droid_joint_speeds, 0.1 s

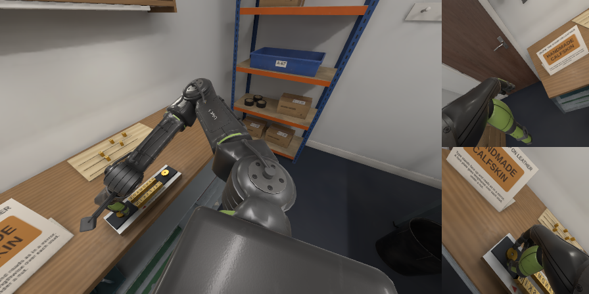R joints 101 52 -120 127 43 -60 86, 439 -169 48, -1 1 -100, 99 12 -1, 12, tips 14 28 124, 16 66 126, 7 44 73, -10 40 65, -21 39 58. L joints 98 81 -47 121 93 -104 39, 350 352 344, 0 0 -100, -100 0 0, 96, tips 15 12 123, 21 -106 124, 4 -106 125, -13 -107 122, -28 -104 102. Torso joints 362. Base. Head -70 42. Camera 50 -78 537, 25 -70 -67, -94 -34 0

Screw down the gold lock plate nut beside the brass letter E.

[-0.29, -0.61, 0.37, -0.15, 0.37, -1.45, 1.71, 1.00, 0.000, 0.000, 0.000, 0.000, 0.000, 0.000, 0.000, 0.000, -0.012, 0.000, 0.000, -0.012, 0.000, 0.000, 0.000, 0.00, 0.00, 0.00, 0.01, 0.00, 0.00, 0.01, 0.00, 0.000, 0.000, 0.000, 0.000, 0.000, 0.000, 0.000, 0.000, 0.000, 0.000, 0.000, 0.000, 0.000, 0.000, 0.000, 0.002, 0.000, 0.000, 0.00, 0.00, 0.00]
